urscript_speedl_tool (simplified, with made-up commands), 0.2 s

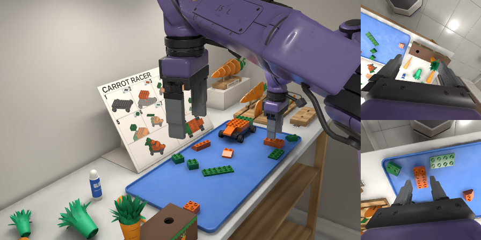R 303 520 1059, 0 100 0, -60 0 -80, 47. L 3 245 567, 0 100 0, -40 0 -91, 94. Camera 574, -2 40 92, 100 5 0

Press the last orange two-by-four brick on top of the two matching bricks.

right: speedl(in_tool([0.000, 0.004, 0.075, 0.00, 0.00, 0.00]), a=5)
right: rq_move(145)
left: speedl(in_tool([0.000, 0.000, 0.000, 0.00, 0.00, 0.00]), a=5)
left: rq_move(0)
